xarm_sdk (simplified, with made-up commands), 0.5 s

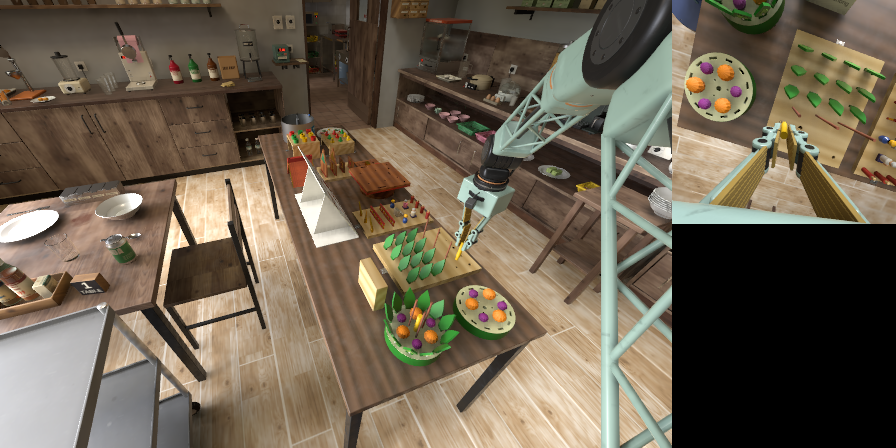R 868 311 127, 2 1 -100, 41 91 1, 13. Base. Camera 48 260 788, 62 45 -64, 59 -80 0
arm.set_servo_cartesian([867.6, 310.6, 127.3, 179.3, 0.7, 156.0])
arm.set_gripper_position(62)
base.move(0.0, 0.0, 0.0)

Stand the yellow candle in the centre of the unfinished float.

arm.set_servo_cartesian([774.0, 212.1, 148.6, 180.1, 0.0, 144.1])
arm.set_gripper_position(49)
base.move(-0.1, 0.1, 0.0)
